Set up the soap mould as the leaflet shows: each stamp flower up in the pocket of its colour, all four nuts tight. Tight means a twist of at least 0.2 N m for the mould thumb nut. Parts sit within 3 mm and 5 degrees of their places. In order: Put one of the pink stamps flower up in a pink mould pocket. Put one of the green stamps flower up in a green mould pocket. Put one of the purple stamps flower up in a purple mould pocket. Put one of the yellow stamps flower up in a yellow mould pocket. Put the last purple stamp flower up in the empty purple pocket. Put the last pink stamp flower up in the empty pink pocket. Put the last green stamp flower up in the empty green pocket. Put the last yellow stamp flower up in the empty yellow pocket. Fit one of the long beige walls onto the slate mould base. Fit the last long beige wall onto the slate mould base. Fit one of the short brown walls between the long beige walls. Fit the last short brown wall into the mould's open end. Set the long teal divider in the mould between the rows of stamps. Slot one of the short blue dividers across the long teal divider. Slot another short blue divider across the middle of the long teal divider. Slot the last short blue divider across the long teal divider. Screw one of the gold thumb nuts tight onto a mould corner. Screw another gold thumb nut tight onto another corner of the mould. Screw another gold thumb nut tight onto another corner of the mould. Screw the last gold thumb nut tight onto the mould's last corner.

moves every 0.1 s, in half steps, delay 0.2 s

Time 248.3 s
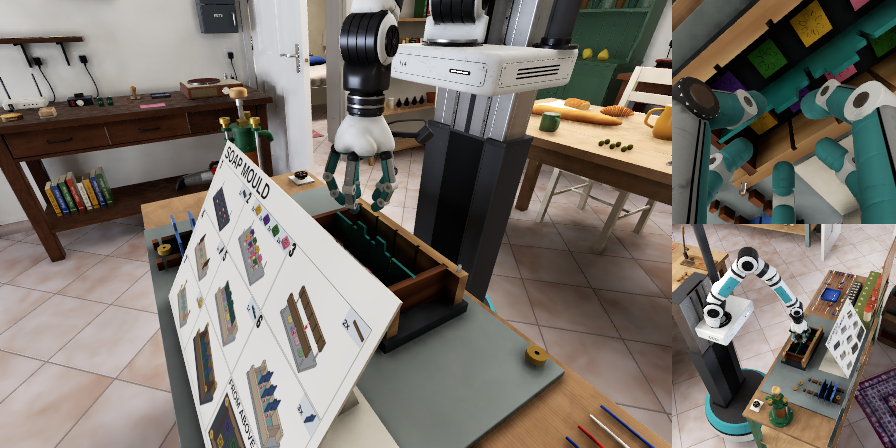C531 R507569390499600496413497451051t500466646i532490647m520526647r480527647l468490647e540423439

R388490533502500499500
R379500534
R377506533503498501500
R379510532
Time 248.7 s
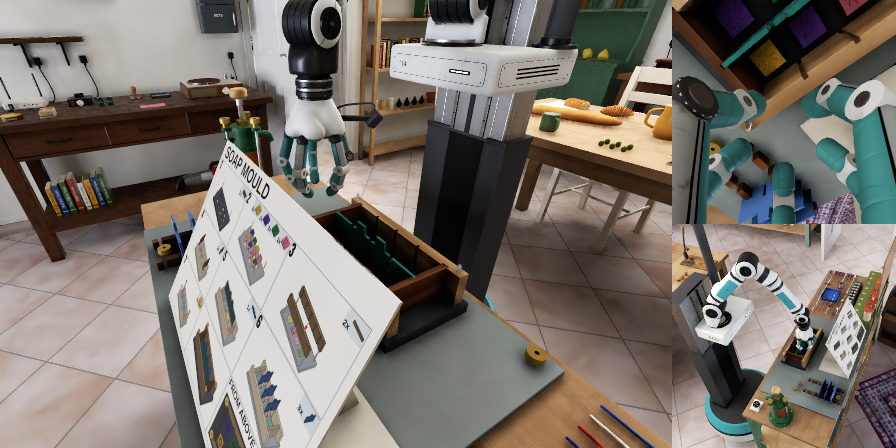C531 R481568396500600497413499451051t500466646i532490647m520527647r480527647l468490647e530426443

R383514533
R388518533501500502500
R387522531503500501500
R387524531
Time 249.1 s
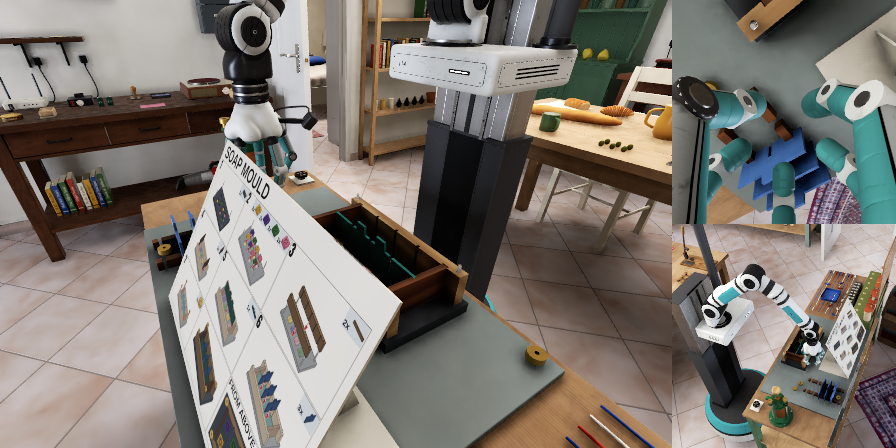C531 R456572403500600499413500450051t500466646i532490647m520527647r480527647l468490647e516435446

R400528527
R420528523501500502500
R450526516
R472524510
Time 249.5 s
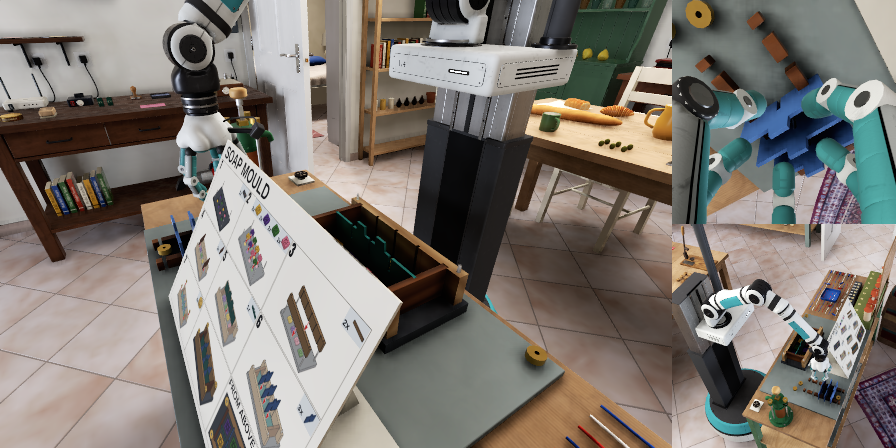C531 R437577407501600500413501451051t500466646i532490647m520527647r480527647l468490647e504449447

R489514505
hold
hold
hold
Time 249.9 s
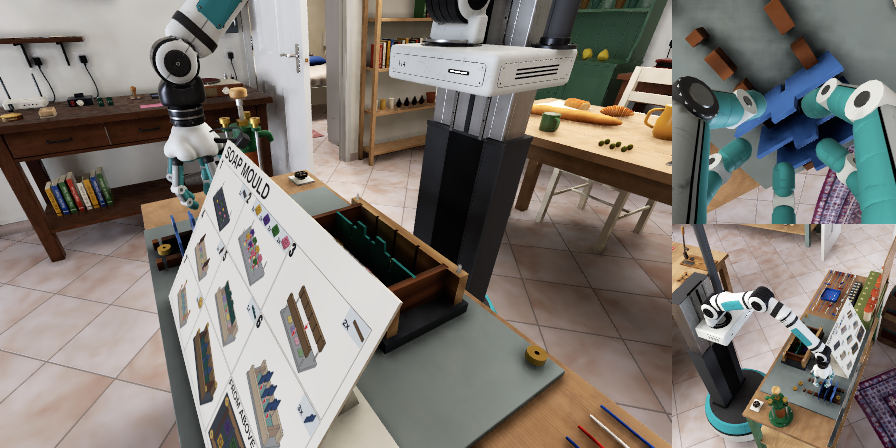C531 R433581409500600500413500451051t500466646i532490647m520527647r480527647l468490647e502453448

hold
R501510502t500503500i497501500m498497500r502497500l504501500
R501524502t500504500i495501500m497496500r503496500l505502500
R501532502t500504500r503496500l505502500
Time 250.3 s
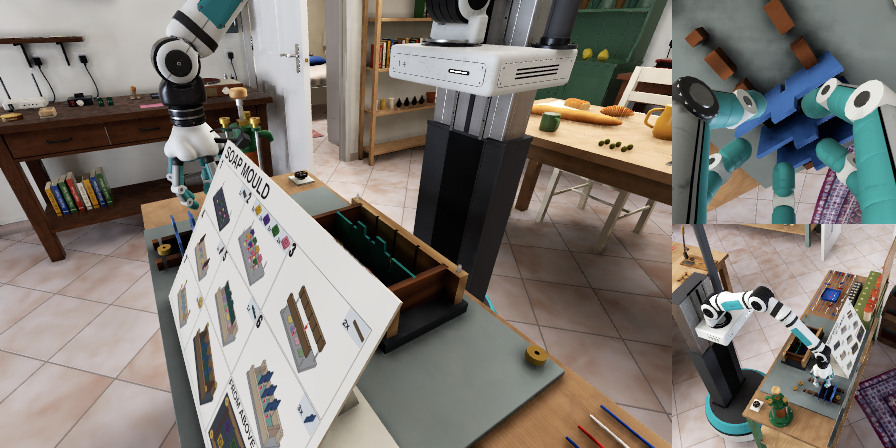C531 R433582409500600500413500451050t500467646i531490647m520526647r481526647l469490647e501454447

R501532502t500504500i495501500m497496500r503496500l506502500
R501526502t500504501i495502500m497496500r503496500l506502500
R501516502t500504501i495502500m497496500r503496500l506502500
Rt500505500i495502500m497496500r503496500l506502500
